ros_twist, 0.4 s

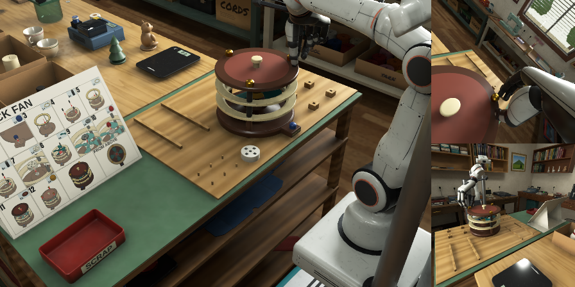R 482 -198 218, 1 -1 -100, 30 -95 1, 33, tips 20 40 176, 33 94 178, 9 94 178, -14 57 94, -30 56 84. Base. Camera -240 860 883, 56 -54 -62, -71 -70 -3

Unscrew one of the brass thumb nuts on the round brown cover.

twist: {linear: {x: 0.091, y: 0.032, z: -0.001}, angular: {x: 0.00, y: 0.00, z: 0.00}}
gripper: {position: 0.033}
thumb: {thumb_x: 0.002, thumb_y: -0.001, thumb_z: 0.002}
index: {index_x: 0.002, index_y: -0.003, index_z: 0.000}
middle: {middle_x: 0.000, middle_y: 0.000, middle_z: 0.000}
ring: {ring_x: 0.000, ring_y: 0.000, ring_z: 0.000}
little: {little_x: 0.000, little_y: 0.000, little_z: 0.000}
cmd_vel: {linear: {x: 0.000, y: -0.001}, angular: {z: -0.002}}
